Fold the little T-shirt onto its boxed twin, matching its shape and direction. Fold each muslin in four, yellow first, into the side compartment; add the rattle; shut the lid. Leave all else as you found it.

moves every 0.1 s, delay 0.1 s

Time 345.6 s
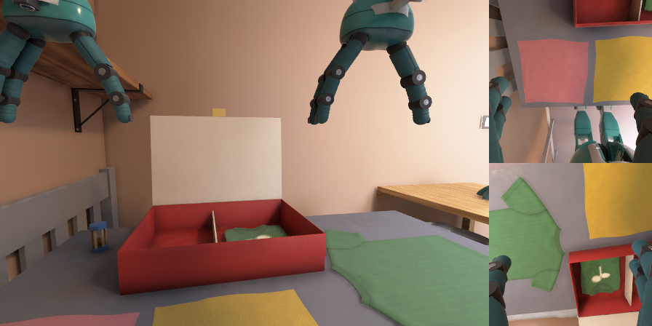C506 R544491323500600501400500493126t500425646i512574647m488574647e600444276 L443490317500600500600500507126t500575645i512426647m488426647e400427257 E495506

hold
E490506
E465522
E432543
E401563
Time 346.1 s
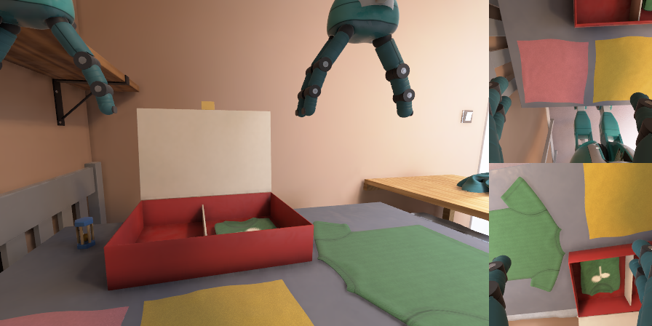C508 R537490325500600501401500488126t500425646i512574647m488574647e595443281 L436489314500600500599500512126t500575645i512426647m488426647e397426252 E485513

E385573
E386573
E405561
E439539
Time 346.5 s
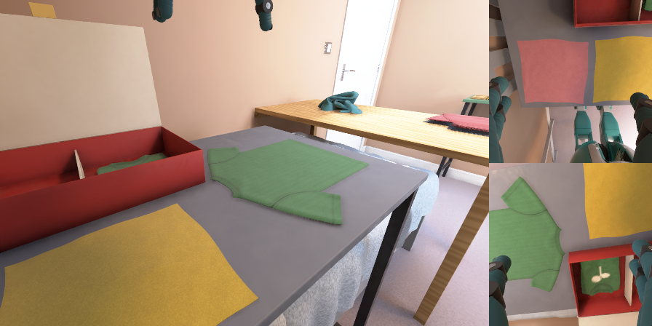C524 R491485334500600501416500446126t500425646i512574647m488574647e564438320 L406483280500600500584500554126t500575645i512426647m488426647e398421207 E461528

hold
hold
hold
hold
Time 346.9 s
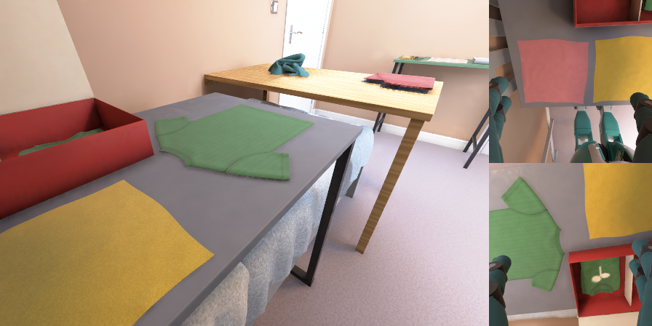C531 R469482331500600501428500430126t500425646i512574647m488574647e543435331 L396481261500600500572500570126t500575645i512426647m488426647e403418187 E455532

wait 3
B500499500
B501497500
B501494501
B501491501
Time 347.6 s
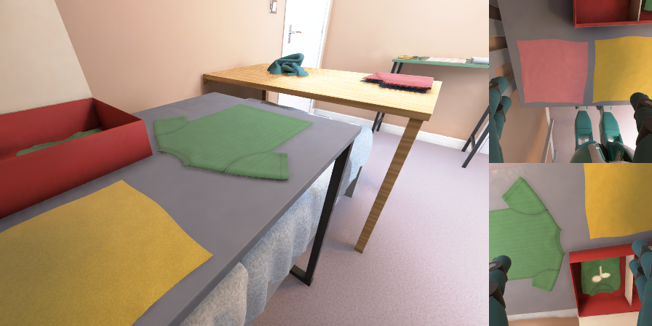C531 R470480331500600501429500430126t500425646i512574647m488574647e543433332 L397479261500600500571500570126t500575645i512426647m488426647e404416187 E455532

B502488501
B503486501
B503483502
B503481502
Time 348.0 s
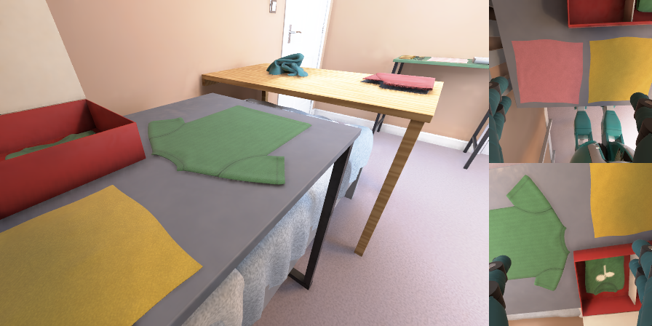C532 R471482333500600501428500430126t500425646i512574647m488574647e545435333 L398481264500600500572500570126t500575645i512426647m488426647e405418189 E455532

B504479502
B504477502
B504474502
B505472503
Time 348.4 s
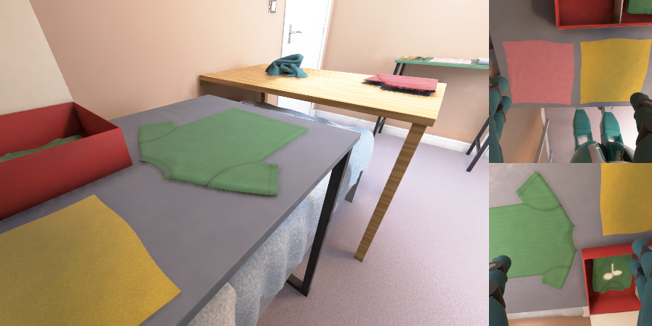C532 R470480334500600501429500430126t500425646i512574647m488574647e543433333 L398479263500600500571500570126t500575645i512426647m488426647e405416188 E455532

B505471503
B505469503
B506467503
B506466503
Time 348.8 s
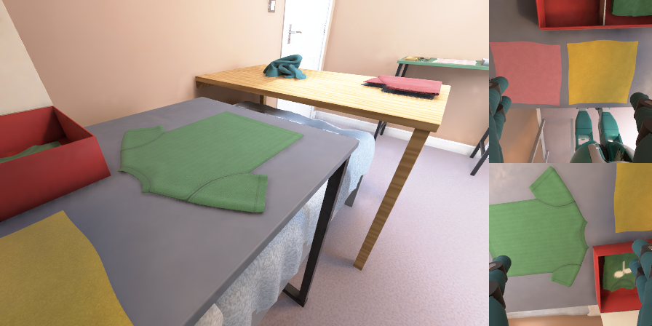C532 R475482335500600501429500430126t500425646i512574647m488574647e547435334 L402481264500600500571500571126t500575645i512426647m488426647e409419189 E455532

B507464503
B507463503
B507462504
B506462504
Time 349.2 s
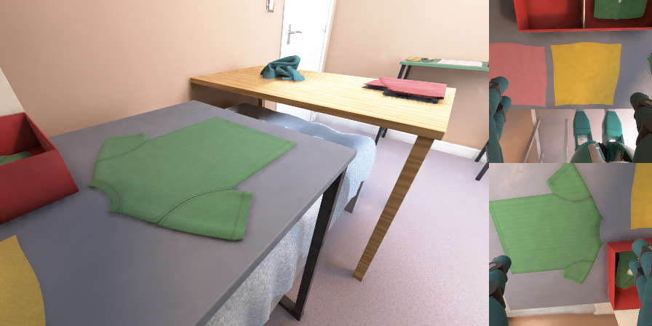C533 R471482334500600501429500430126t500425646i512574647m488574647e545435335 L399481263500600500571500570126t500575645i512426647m488426647e406418189 E455532

B507461504
B507460504
B507459504
B507459504
